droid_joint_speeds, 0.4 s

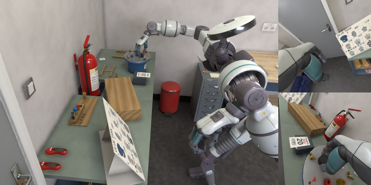R joints 137 102 -103 97 110 -65 -41, 544 -674 190, 0 0 -100, 84 54 0, 35, tips 20 30 153, 34 85 155, 9 86 154. L joints 6 68 73 127 79 -108 25, 417 593 382, 0 0 -100, -97 -26 0, 40, tips 21 -27 153, 30 -88 155, 6 -88 154. Torso joints 403. Base. Camera 721 1152 1006, -8 -83 -56, -100 7 3

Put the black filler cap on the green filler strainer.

[0.00, 0.00, 0.00, 0.00, 0.00, 0.00, 0.00, 0.62, -0.004, -0.045, 0.006, 0.003, 0.035, 0.005, 0.000, 0.025, 0.003, 0.00, 0.00, 0.00, 0.00, 0.00, 0.00, 0.00, 0.66, 0.000, 0.000, 0.000, 0.000, 0.000, 0.000, 0.000, 0.000, 0.000, 0.000, 0.000, 0.000, 0.000]
